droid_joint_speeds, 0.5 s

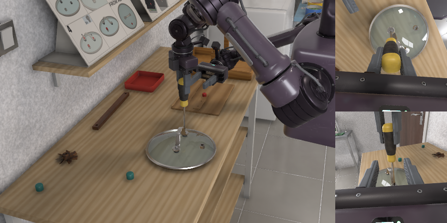R joints 60 70 -80 106 -7 48 63, 483 -101 193, 8 99 -6, 100 -8 0, 46. L joints 137 2 -128 90 -53 46 56, 491 -5 217, 0 0 -100, -85 53 0, 28. Torso joints 673. Base. Camera -89 1085 830, 44 -75 -49, -87 -49 -4

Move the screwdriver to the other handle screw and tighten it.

[0.00, 0.00, 0.00, 0.00, 0.00, 0.00, -0.01, 0.58, 0.03, 0.14, 0.21, -0.09, -0.46, 0.07, 1.21, 1.00, 0.003, 0.000, 0.000, 0.000]
